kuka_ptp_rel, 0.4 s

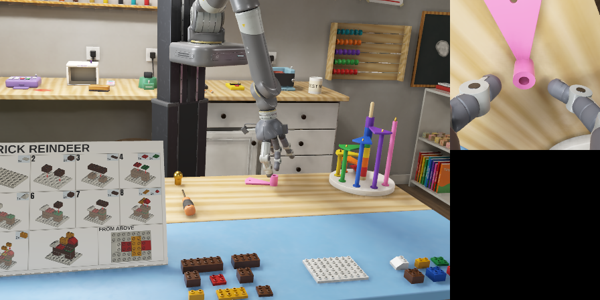R joints 31 61 21 119 -123 15 -18, 505 -57 785, 16 7 -98, -36 93 0, 50, tips 0 -38 176, 30 124 157, 0 36 178, -30 123 159. Torso joints 890. Base. Camera 1512 -1260 1311, -69 66 -29, 68 73 5

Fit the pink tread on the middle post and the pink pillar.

PTP_REL {A1 0.37, A2 3.82, A3 0.53, A4 -2.63, A5 -2.41, A6 1.60, A7 0.27}
GRIP(34.2)
SET_thumb({thumb_x 0.0, thumb_y 4.1, thumb_z 0.0})
SET_middle({middle_x 0.0, middle_y -4.5, middle_z 0.0})
